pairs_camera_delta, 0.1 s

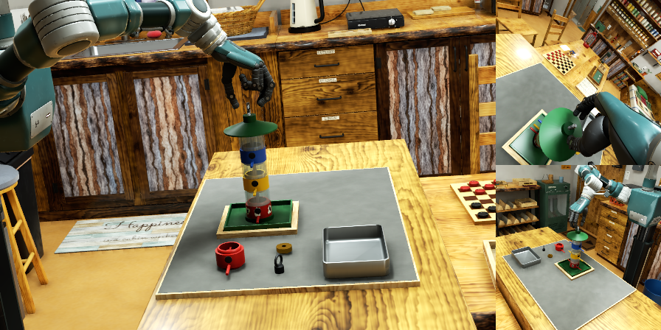R 0 -135 1638, 10 95 29, 99 -12 5, 38, tips 15 20 124, 24 73 126, 6 73 125, -10 40 66, -21 39 59. Base. Camera 644, -10 -95 -30

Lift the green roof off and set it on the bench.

position x=+1 y=+11 z=+4 rotation rx=+0.0 ry=+0.0 rz=+0.0 grip=-1 thumb thumb_x=+0 thumb_y=+0 thumb_z=+0 middle middle_x=+0 middle_y=+0 middle_z=+0 ring ring_x=+0 ring_y=+0 ring_z=+0 little little_x=+0 little_y=+0 little_z=+0
